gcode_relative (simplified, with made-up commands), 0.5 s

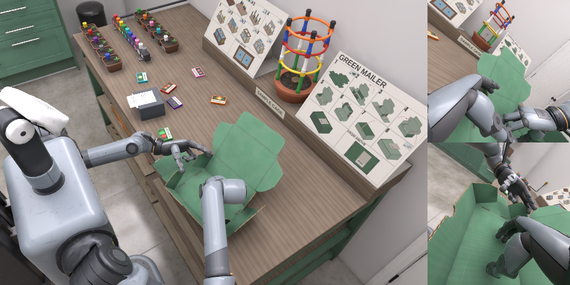R 471 -20 819, 0 0 -100, 17 99 0, 56, tips 17 11 123, 27 83 124, 6 83 124, -13 40 67. L 468 107 894, 20 -97 -17, -98 -21 4, 96, tips 17 13 122, 29 -106 123, 6 -108 124, -13 -40 67. Base. Camera 144 -531 1819, 35 56 -75, 86 -51 2

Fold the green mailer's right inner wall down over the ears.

T1 G91 G1 X0.0 Y0.0 Z0.0 A0.0 B0.0 C0.0 S40.8
T2 G91 G1 X-26.7 Y-5.2 Z-4.4 A0.0 B1.2 C-0.2 S96.0
T2 M100 (middle) 0.0 1.1 0.6
